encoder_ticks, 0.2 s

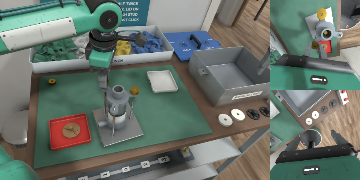R joints 107 44 -88 100 -75 102 -122, 569 -221 260, 0 0 -100, 0 -100 0, 110. L joints 100 62 -87 119 100 -97 149, 487 288 187, 1 -1 -100, -100 -1 -1, 24. Torso joints 592. Base. Camera 77 190 591, 70 1 -72, 13 -98 12
3265,2553,1049,3189,1190,3203,656,110,3190,2749,1057,3404,3188,944,3743,24,592,0,0,2048

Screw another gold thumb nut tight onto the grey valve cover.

3266,2551,1049,3185,1191,3204,654,110,3182,2748,1052,3406,3184,952,3741,0,591,0,0,2048
